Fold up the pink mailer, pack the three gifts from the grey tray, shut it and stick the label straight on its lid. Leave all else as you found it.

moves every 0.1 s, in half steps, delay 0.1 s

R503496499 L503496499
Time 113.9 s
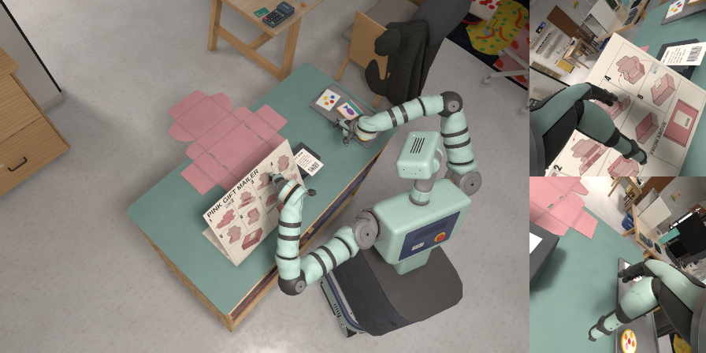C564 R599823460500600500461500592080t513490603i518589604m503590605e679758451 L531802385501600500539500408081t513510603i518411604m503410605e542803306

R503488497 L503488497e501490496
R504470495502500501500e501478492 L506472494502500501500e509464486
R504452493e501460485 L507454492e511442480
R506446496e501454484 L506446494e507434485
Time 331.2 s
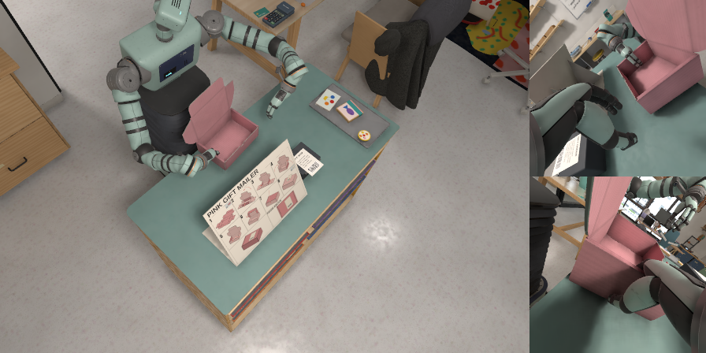C564 R462854445496596528573484566004t512537603i517553605m504556604e393849447 L528822486488599500554507584043t512489604i518433605m504433605e533810569

R506502506499500502500 B508538489
B511547487
B513554486
B513558484
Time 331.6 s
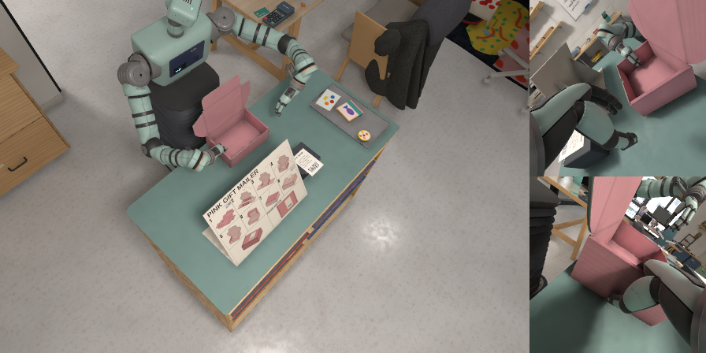C564 R472854452497596528576484564004t513537603i517553605m504555604e403849456 L539822491488599500556507582043t512489604i518433605m504433605e547810574

B514561482
R499502504 B514563482
B514562483
B514558484
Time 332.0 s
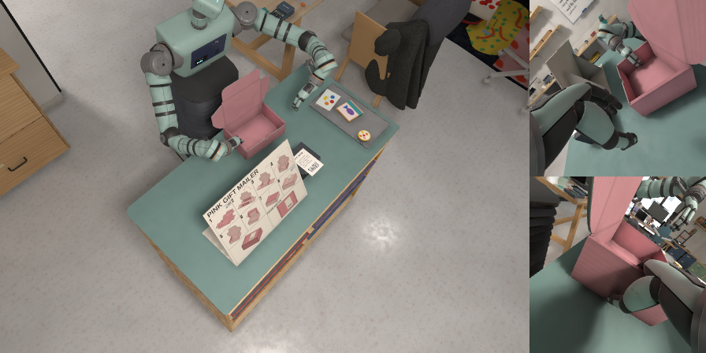C564 R489854463498596528579484559004t513537603i517553605m504555604e421849471 L559822498488599501561507579043t512489604i518433605m504433605e571810580

B512553485
B510545487
B508536490
B506526493
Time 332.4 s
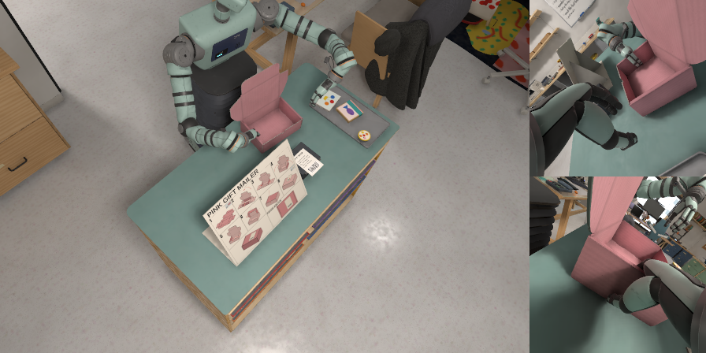C564 R506854472499596528582485556004t513537603i517553605m504555604e437849483 L577823504487599501564508576043t512489604i518433605m504433605e592810585

B503515496
hold
hold
hold
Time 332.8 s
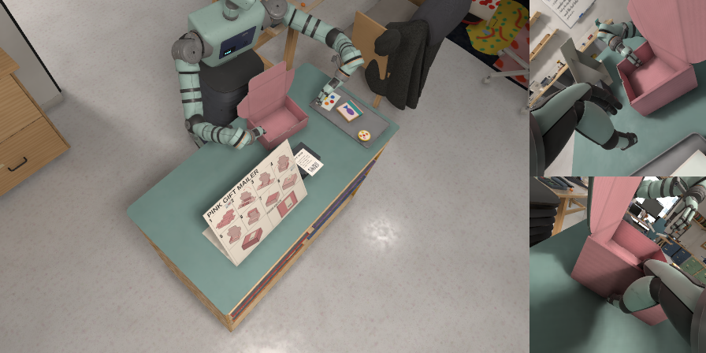C564 R511854475499596528582485555004t513537603i517553605m504555604e442849486 L583822506487599501565508575043t512489604i518433605m504433605e599810587

hold
hold
R501498503500500500500e497494495 L499498502
Re479482480
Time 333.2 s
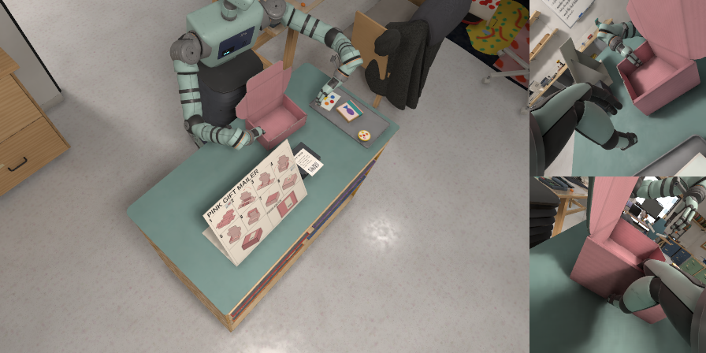C564 R511854474499596528582485555004t513537603i517553605m504555604e442849486 L582822505488599501565507575043t512489604i518433605m504433605e599810587

R497498501t504519490i500485494m499497499e466468470
Re461460466
Rt504520490m499496499e461452466
Rm500496499e468452470
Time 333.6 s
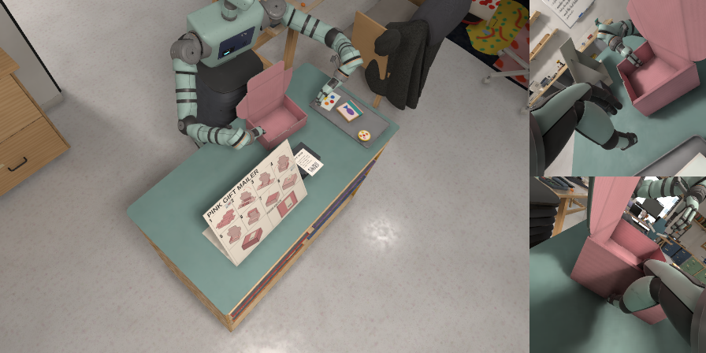C564 R511854475499596528582485555004t513537603i517553605m503555604e435843481 L582822505488599501565507575043t512489604i518433605m504433605e599810587

hold
hold
Rt504515493i501488495m500499499
Rt503513494i501489496
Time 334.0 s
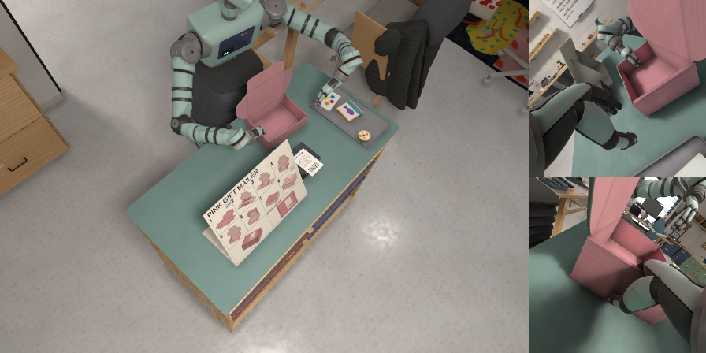C564 R511854474499596528582485555004t513537603i517553605m503555604e430837477 L582822505488599501565507575043t512489604i518433605m504433605e598810587

hold
R499496502500498500500t502507497i499494498m500499500
R499494502499494504500t500501500i499499500
R499494502498490506500t500499500i499501500m500501500
R499494502498490506500t500499500i500501500m500502500
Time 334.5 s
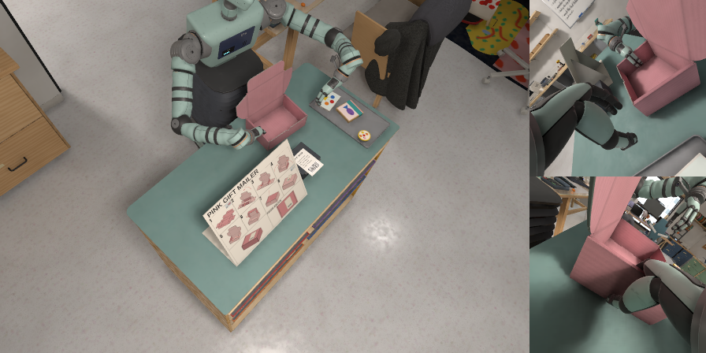C564 R511853474498596527581486557006t514536603i518554605m503556604e431836476 L582822505488599501565507575043t512489604i518433605m504433605e599810587

R499492502496490505500t500498500i500502500m500502500
R499492502496490505500t500498500i500502500m500503500
R501484503497492503500t500487501i500508500m500508501
R501472503497496503500t500480501i500513500m500514501
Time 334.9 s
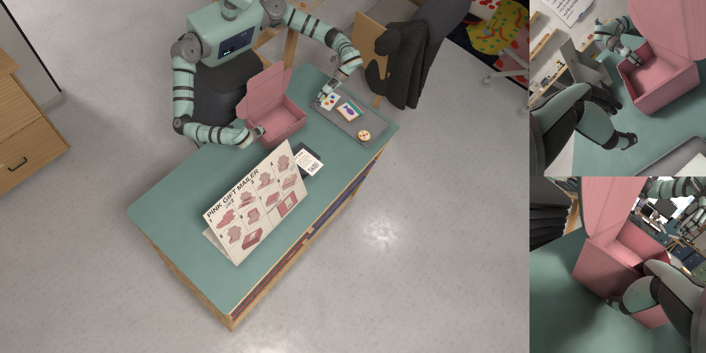C564 R511852474492597524577491563011t513533603i517556605m503558604e434833475 L582822505488599501565507575043t512489604i518433605m504433605e598810587

R499452502497500501500t500481501
R501432498497502497500i500505500m501505500
R502418494496506492500m501500500
R499410489496508492500i500499500m500497500
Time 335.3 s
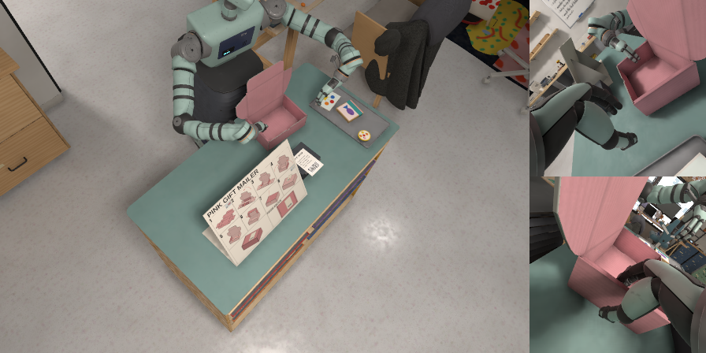C564 R511843474491597522576492564043t513514605i517568605m503571605e435826472 L582822505488599501565507575043t512489604i518433605m504433605e599810587

R489418477494514492500m500497500
R470444458493524496500
R457464446492530497500
R452474442492532499500
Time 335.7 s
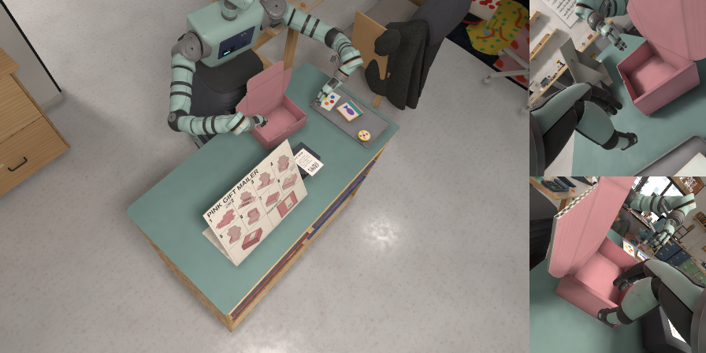C564 R509827468499598518583491555043t513512605i517567605m503568605e430817469 L582822505487599501565507575043t512489604i518433605m504433605e599810587

R456480447494528500500e463492503
R468484462494520500500
R482490479496514501500
R492494491
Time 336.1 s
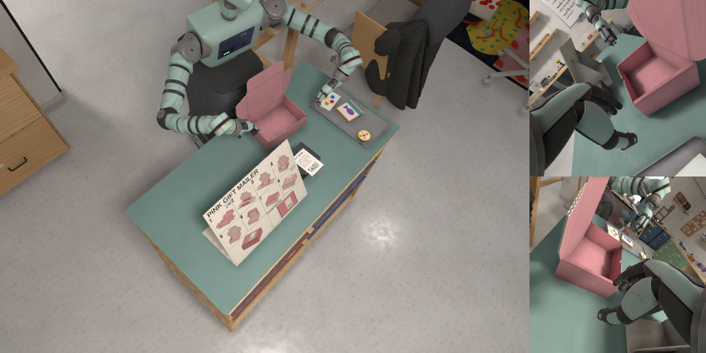C564 R500823456503599513592493537043t513512605i517567605m503568605e421815469 L582822505488599501565507575043t512489604i518433605m504433605e599810587

hold
hold
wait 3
R501498504
hold
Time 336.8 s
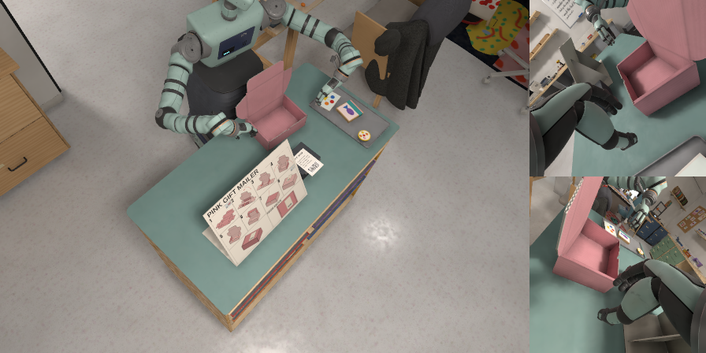C564 R499822455503599512594493535043t513512605i517567605m503568605e420814469 L582822505488599501565507575043t512489604i518433605m504433605e599810587

hold
hold
L480500504499502502500t500496500i500504500m500504500
L457504509501506503500t501493500m500502500
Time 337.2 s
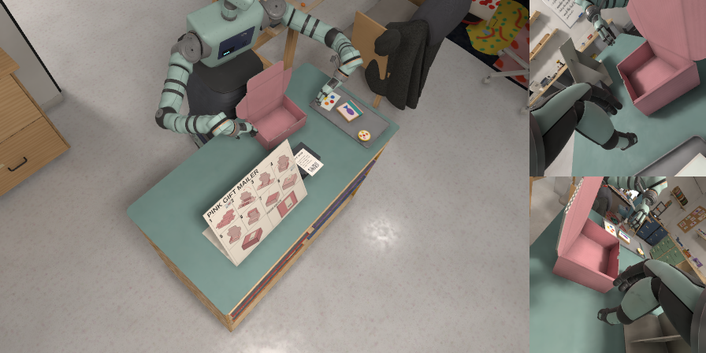C564 R499822455503599512594493535043t513512605i517567605m503568605e420814469 L581822505487599501565507575043t512489604i518433605m504433605e599810587

L433506511503510505500t500498500i500501500m500502500
L415510514502512507500t500496500i500502500m500502500
L409518514503512509500t501488498i500508499m500505499
L417526515506512508500t500498500i500501500m500501500
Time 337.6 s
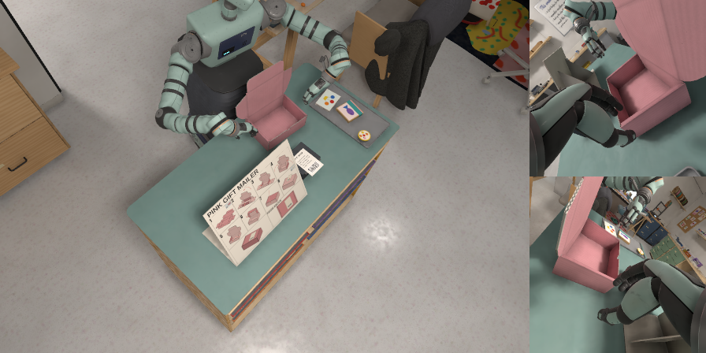C564 R499822455503599512594493535043t513512605i517567605m503568605e420814469 L565825508484599504570509570034t513483604i518437605m504436605e598813586

L441542514506510508500t500504500
L466556512508508507500t499507501
L484560511508508507500
L495556509
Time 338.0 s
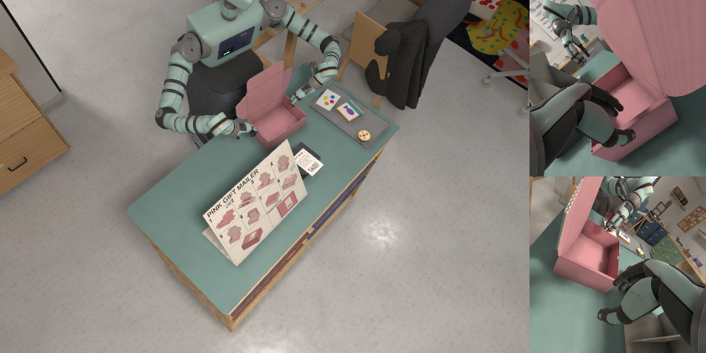C564 R499822455503599512594493535043t513512605i517567605m503568605e420814469 L554836510479597511575509566034t513484604i518437605m504437605e595820585

L498552506501502503500
L499546504499502504500e484540505
L499540502
L499534502497500503500
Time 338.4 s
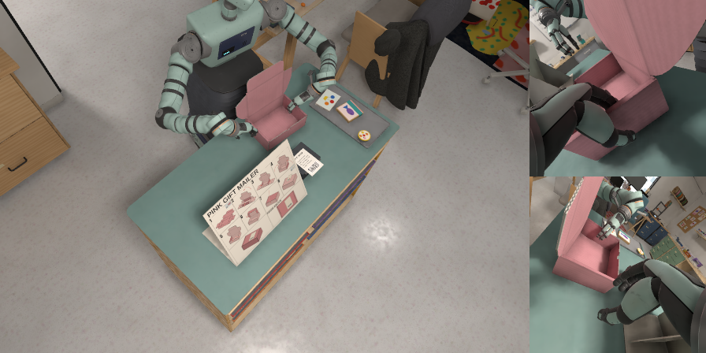C564 R499822455503599512594493535043t513512605i517567605m503568605e420814469 L553847511476596512576511564035t513485604i518437605m504437605e593828587

L501518503
hold
hold
hold
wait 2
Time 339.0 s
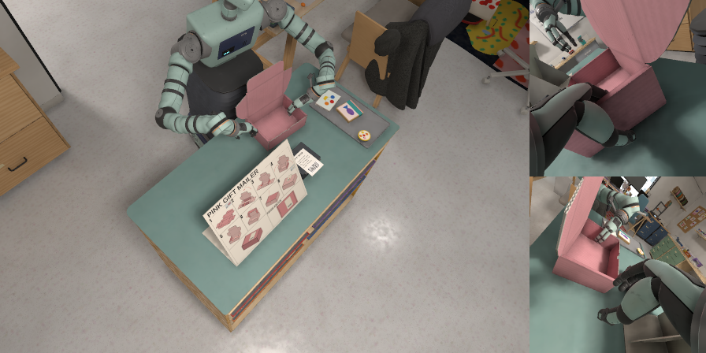C564 R499823455503599512594493535043t513512605i517567605m503568605e420814469 L554851511475596511576512564035t513485604i518437605m504437605e591832589

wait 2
L501500504499500504500t500495500i500504500m500505500
L501502504496500505500
L501504503t500495500m500505500
L499502502t500496500i500504501m500505500
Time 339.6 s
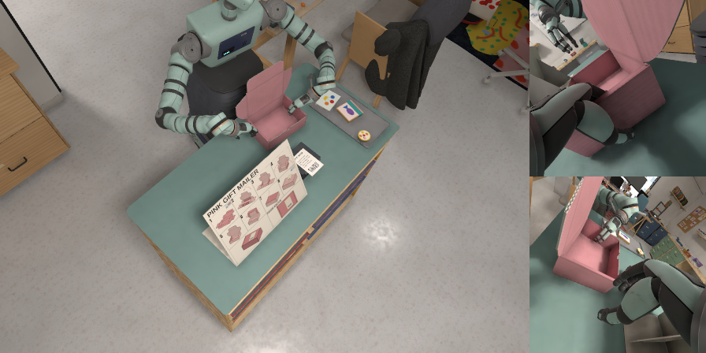C564 R499822455503599512594493535043t513512605i517567605m503568605e420814469 L554852511473596509575515564028t513481604i518440605m504441605e591833589

L499500502t500496500m500505500
L499500502t500496500i500504500m500505500
L499500502t500496500i500506500m500505500
L499502502t500496500i500506500m500505500
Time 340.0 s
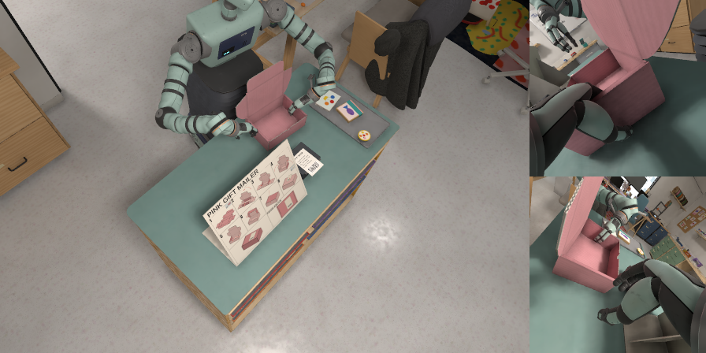C564 R499822455503599512594493535043t513512605i517567605m503568605e420814469 L554852511473596509575515564018t513476604i518444605m504447605e591834590

L499506502t500496500i500506500m500505500
L499510504t500496500i500507500m500506500
L499512504t500496500i500507500m500500499
L501518503t500495500i500501499
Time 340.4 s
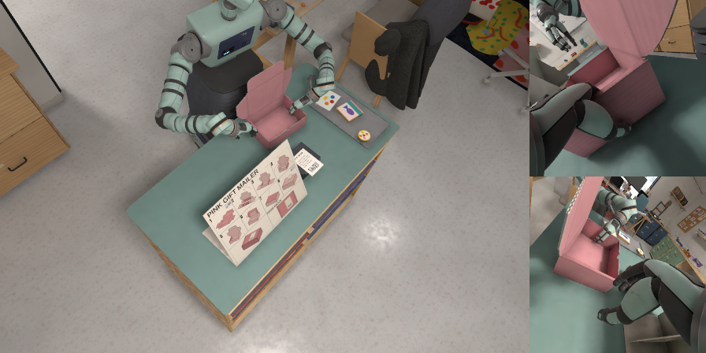C564 R499822455503599512594493535043t513512605i517567605m503568605e420814469 L554854511473596508575516564008t513472605i518451606m504452606e590834590

L501522503t500499499i500504498m500502499
L501526504t500494498i500507498m500504500
R502498501 L501528503t501489496i499510497m500506499
L503530503t501486495i499511496m500506498
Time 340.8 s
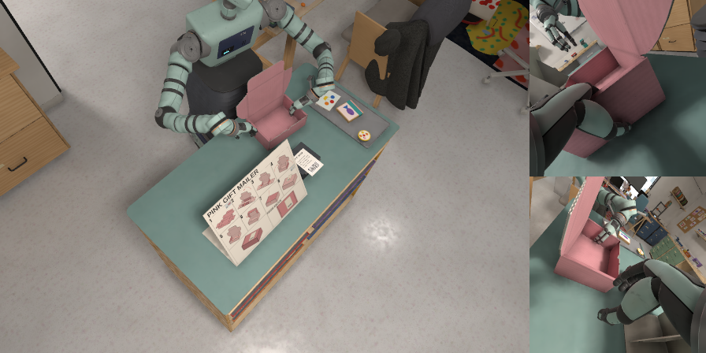C564 R499822455503599512594493535043t513512605i517567605m503568605e420814469 L553854511473596507576516564006t513471604i518453606m504453605e590835590

L504528506
hold
R504498499 L504500501500500500500
R504498501
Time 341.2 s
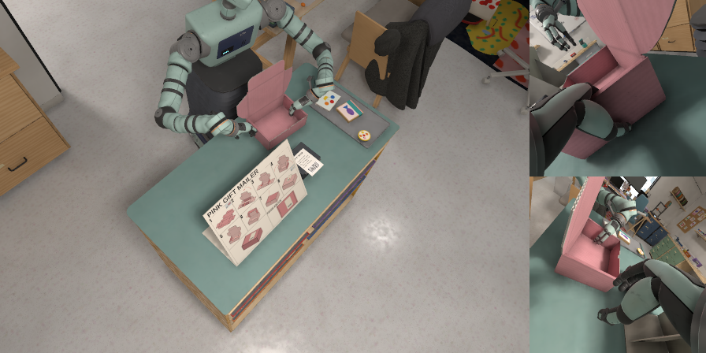C564 R499823455503599512594493535043t513512605i517567605m503568605e420814469 L553854510474596508576515563005t513472604i518455605m504454604e590835589

L502502501
hold
hold
hold
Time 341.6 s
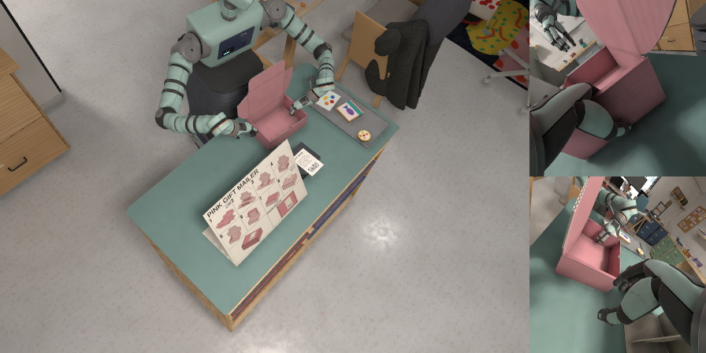C564 R499823455503599512593493535043t513512605i517567605m503568605e420814469 L553854510474596508576515563004t514472604i518455605m503455604e590835589

L501498503502498501500t500491497i499506497m500502499
L501496503504498499500t500498500i500501500m500501500
L499494502505498497500t500501500i500499500m500499500
L499492502505498497500t500501500i500499500m500498500
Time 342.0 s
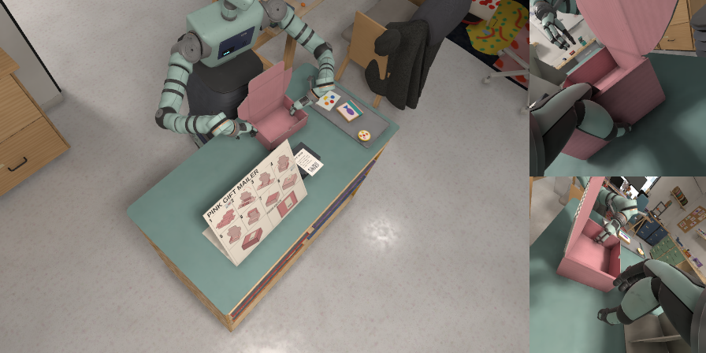C564 R499823455503599512594493535043t513512605i517567605m503568605e420814469 L554854510475596510576513564006t513473605i518454606m503454605e590834589

L499490502505498497500t500501500i500498500m500498500
L499488502505498497500t500502500i500497500m500497500
R499498502 L499476502503498497500t500506500i500491500m500492500
L499462502t500511499i500486499m500487500
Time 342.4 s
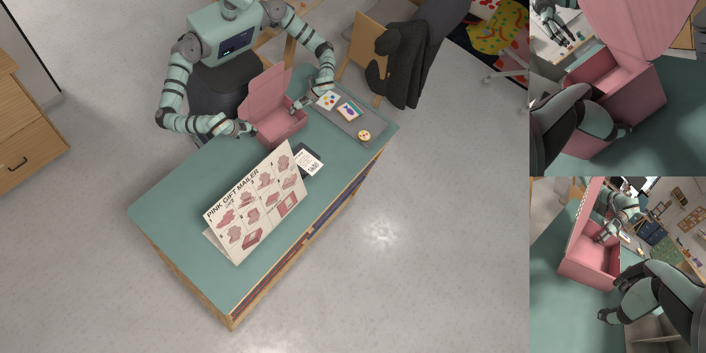C564 R499823455503599512594493535043t513512605i517567605m503568605e420814469 L554852510477596513575509566012t513475605i518451606m503451605e591831588

L501442498497498497500t500515500i500483500m500484501
L505422497495496496500t500510500i500488500m500487501
L510412501492492497500t500505500
L519414506491490497500m500497500
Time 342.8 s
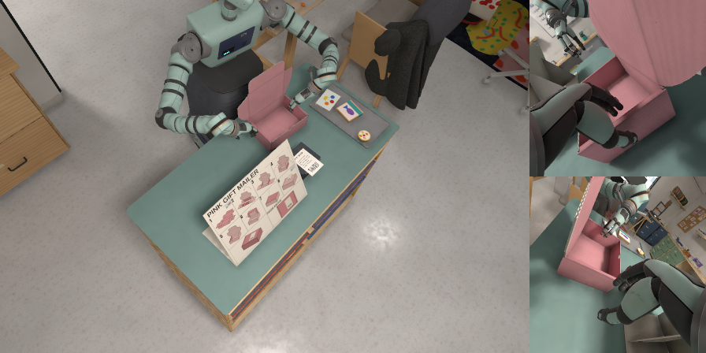C564 R499823455503599512594493535043t513512605i517567605m503568605e420814469 L555838509479597510574509567042t513489605i518434605m503434606e594824586

L542434520494480494500
L560456535496472492500e523478552
L570472542496468492500
L569480540498470493500
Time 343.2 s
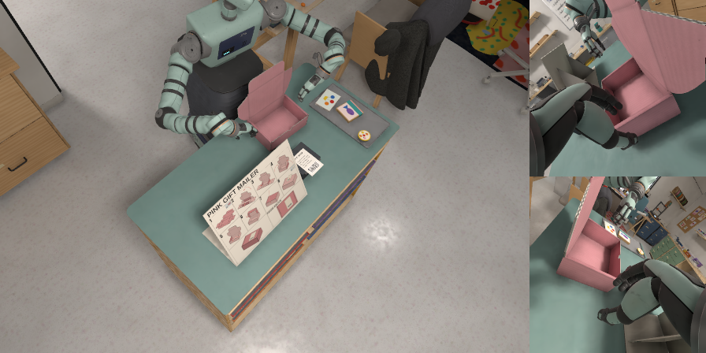C564 R499823455503599512594493535043t513512605i517567605m503568605e420814469 L565826514483599502562509578044t513489605i518433605m503432606e599816593

L554484533499476496500
L537488523499484496500
L518494510501492496500
L503496503
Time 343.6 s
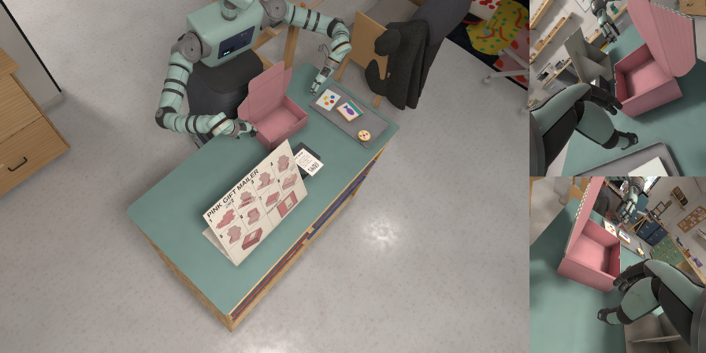C564 R499823455503599512594493535043t513512605i517567605m503568605e420814469 L576823520487599499548507587044t513489605i518433605m503432606e602812605

L499496502500500500500
hold
hold
Lt500505501i500493500m500497500
L497498501t500519499i500478496m500485498
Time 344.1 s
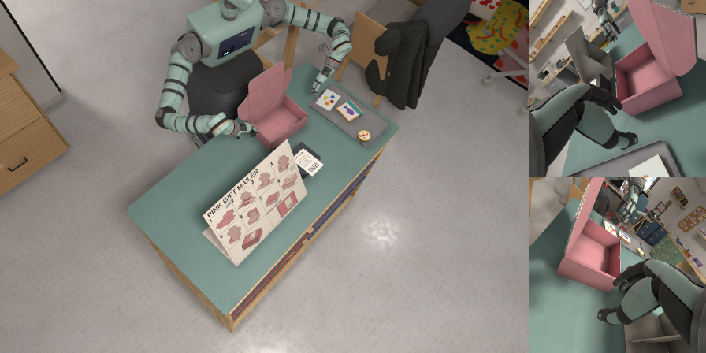C564 R499823455503599512594493535043t513512605i517567605m503568605e420814469 L576823520487599499548507587045t513490605i518432605m503432606e602812605

Lt499531492i500466489m500474494
Lt499533486i500468486m500468489
Lt499524487i500478488m500472488
Lt501512491m500482491
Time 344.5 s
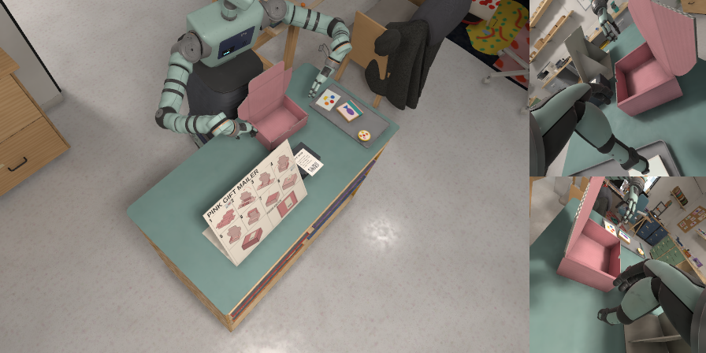C564 R499823455503599512594493535043t513512605i517567605m503568605e420814469 L576823520487599499548507587081t512522597i518396594m503402598e602812605

Li500496497
Lt501502497
L501498503500498500500t500498501i500504503m501504503
L515500501500488500500t500496504i500506505m501506505
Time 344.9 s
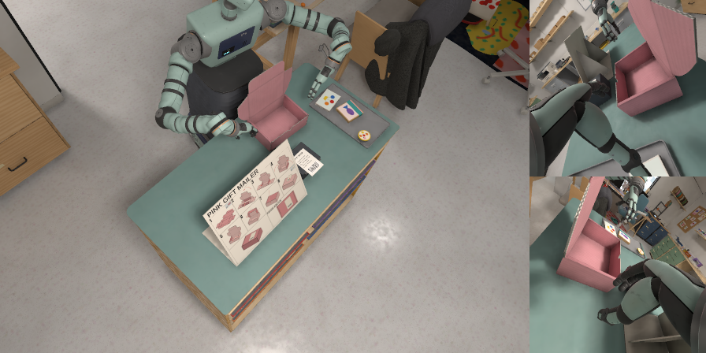C564 R499823455503599512594493535043t513512605i517567605m503568605e420814469 L576823520487599499548507587081t513531590i518390590m503390592e602812605

L530502497501476498500m500506504
L552506494499462496500t500497503i500505504m500504503
L570508492500448494500t500498501
L581510491501440492500t500498501
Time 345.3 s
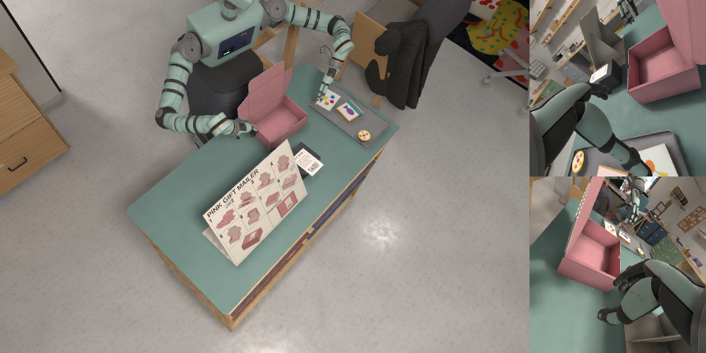C564 R499823455503599512594493535043t513512605i517567605m503568605e420814469 L585825519489599497527506596081t513526594i518397596m503396597e603811608

L585512491501438492500
L583516490500436494500t500498501i500503501m500502501e500502500
L583520490501436492500t500499500i500500499m500501500
L582536489501438492500t500499501i500499500
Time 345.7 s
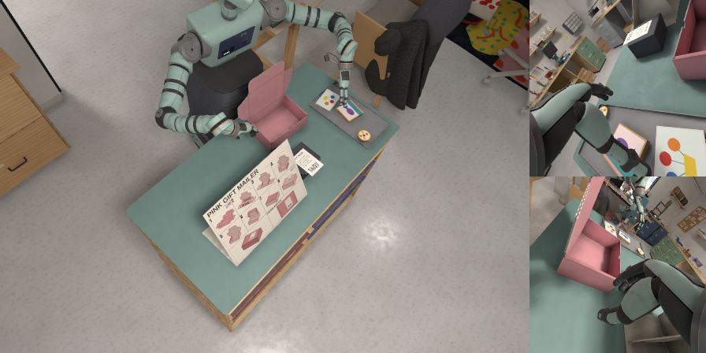C564 R499823455503599512594493535043t513512605i517567605m503568605e420814469 L604829516495600495481504598081t513524595i518400597m504398598e603809611

L577550490501442492500
L559550494500456494500m500499500
L537540496499470496500
L517522499
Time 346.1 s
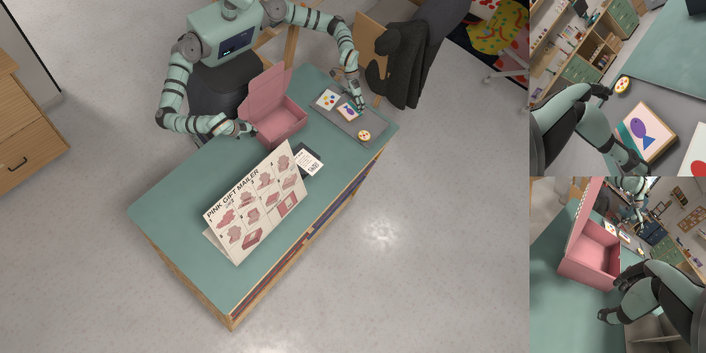C564 R499823455503599512594493535043t513512605i517567605m503568605e420814469 L619839514501600495446504584081t513523596i518398597m504397597e603812609

L504506501501496498500
hold
hold
hold
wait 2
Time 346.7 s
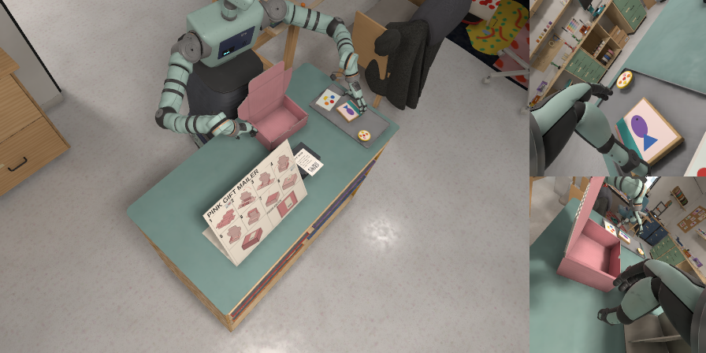C564 R499823455503599512594493535043t513512605i517567605m503568605e420814469 L621841514502600496443505582081t513523596i518398597m504397597e602813608

L497496501
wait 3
L501514504500498500500i500501500m500501501
L501532509
L499540508
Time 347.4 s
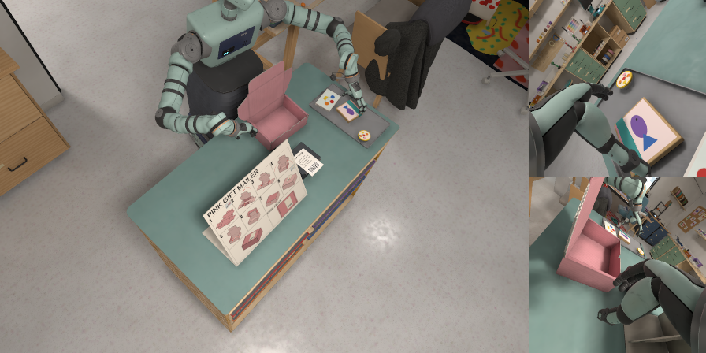C564 R499823455503599512594493535043t513512605i517567605m503568605e420814469 L621842514502600496442505582081t513523596i518398597m504397598e602814608

L499538504
L499536502
L499532502
L497518501
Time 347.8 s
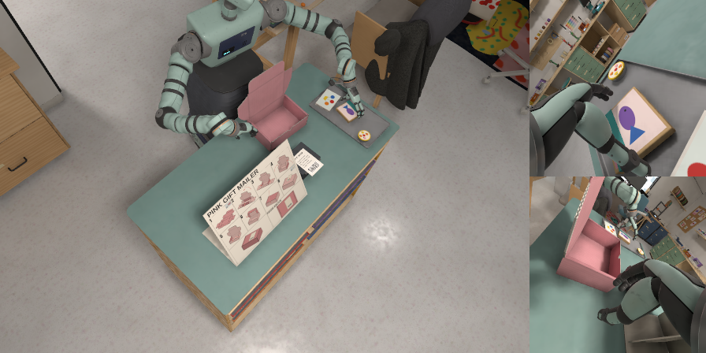C564 R499823455503599512594493535043t513512605i517567605m503568605e420814469 L621852515502600496442504581081t513523596i518399597m504398598e601818610

L497504501
hold
hold
Lt500496503i500506504m500507504
Lt500489506i500511507m500512507
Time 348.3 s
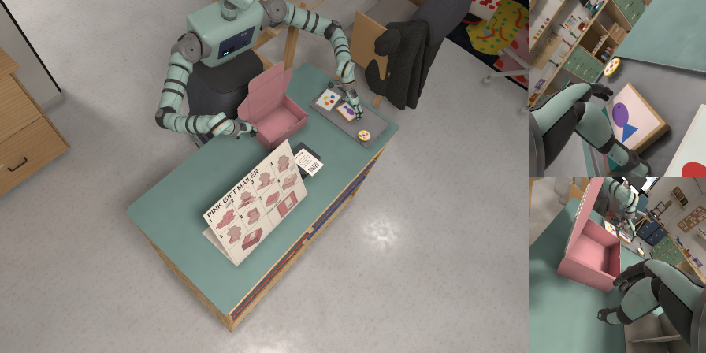C564 R499823455503599512594493535043t513512605i517567605m503568605e420814469 L621854515502600496442505581081t513523596i518399597m504398598e601820610

Lt500489506i500512507m500513506
Lt500491504i500514505m500513503
Lt500496501i500503501m500503500
Lt500488504i500505502
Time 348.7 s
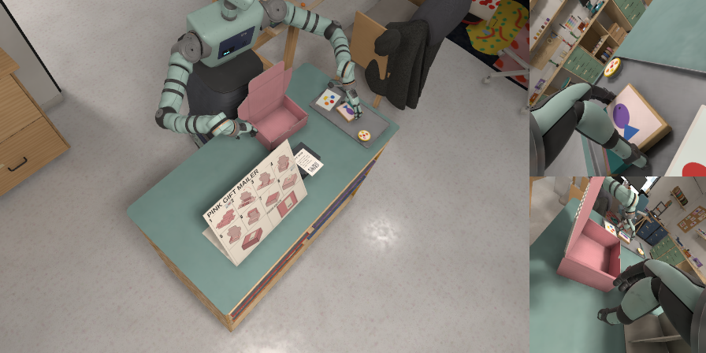C564 R499823455503599512594493535043t513512605i517567605m503568605e420814469 L621854515502600496442505581081t513516601i518410604m504411605e601820610

Lt500479505i500508502m500502500
Lt500475505i499515504m500506501
Lm500508501
Lt500479504
hold
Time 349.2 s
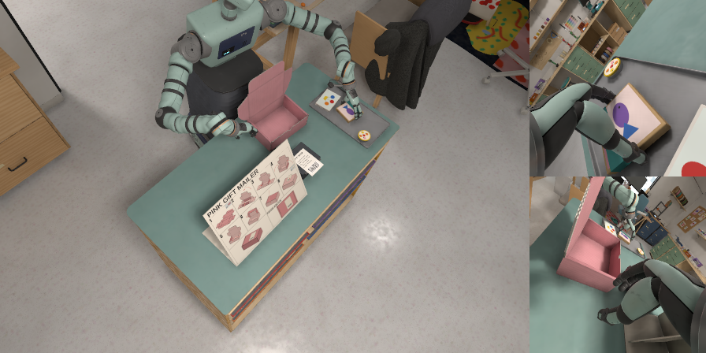C564 R499823455503599512594493535043t513512605i517567605m503568605e420814469 L621854515502600496442504581081t513512603i518408603m504409604e601820610

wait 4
L499496502
hold
L499494502
L499490502
L499488502
L497476501
